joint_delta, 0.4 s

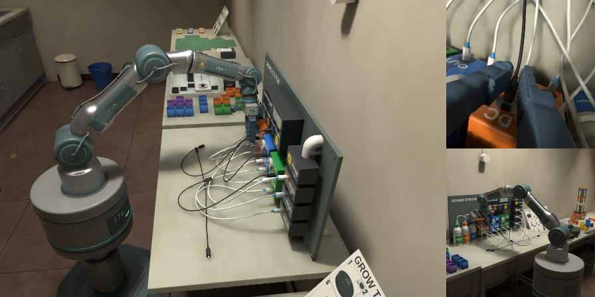R joints -38 44 66 -17 73 19, 599 353 142, 13 -25 -96, -38 88 -28, 11. Torso joints 85. Base. Camera 821 -759 849, -24 79 -56, 96 30 1

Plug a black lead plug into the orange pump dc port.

R502520464501513493489 B500500500
